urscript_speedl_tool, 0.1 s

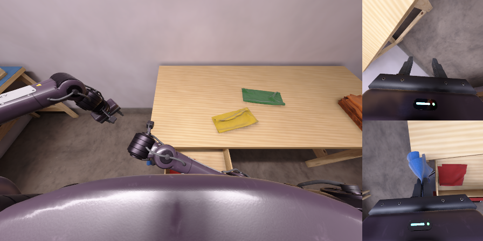R -142 556 179, -11 96 24, 99 12 -1, 4. L -346 547 356, 0 97 24, -71 18 -69, 50. Base. Head 0 58. Camera 1500, 0 85 53, 100 0 0

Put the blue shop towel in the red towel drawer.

speedl(in_tool([-0.086, -0.049, 0.104, 0.02, -0.21, 0.00]), a=5) # right
rq_move(242) # right
speedl(in_tool([0.000, 0.000, 0.000, 0.00, 0.00, 0.00]), a=5) # left
rq_move(138) # left
set_base([0.000, 0.000, 0.00])
set_head([0.00, 0.00])
